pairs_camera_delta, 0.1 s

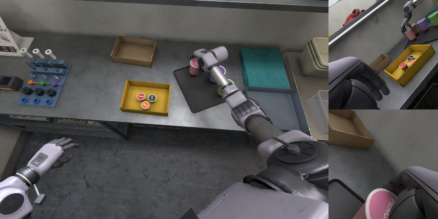R 199 -289 906, -3 30 95, -43 -86 26, 68, tips 15 1 125, 24 83 125, 5 84 126, -13 77 122, -35 78 109. L -376 173 582, 12 9 99, -38 92 -4, 30, tips 15 -24 124, 22 -70 126, 5 -69 126, -13 -70 121, -33 -70 109. Base. Head -36 69. Camera 1685, 0 -36 -93

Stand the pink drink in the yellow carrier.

R: position x=-19 y=+4 z=-44 rotation rx=+0.1 ry=-1.3 rz=-3.2 grip=-15 thumb thumb_x=+0 thumb_y=+15 thumb_z=+1 index index_x=-1 index_y=-13 index_z=-1 middle middle_x=+0 middle_y=-8 middle_z=-1 ring ring_x=+0 ring_y=-2 ring_z=+0 little little_x=+0 little_y=+0 little_z=+0 | L: position x=+0 y=+0 z=+0 grip=+1 thumb thumb_x=+0 thumb_y=+1 thumb_z=+0 index index_x=+0 index_y=+1 index_z=+0 middle middle_x=+0 middle_y=+0 middle_z=-1 ring ring_x=+0 ring_y=+0 ring_z=+0 little little_x=+0 little_y=-1 little_z=+0 | base forward=+0 left=+0 turn_left=+0.0
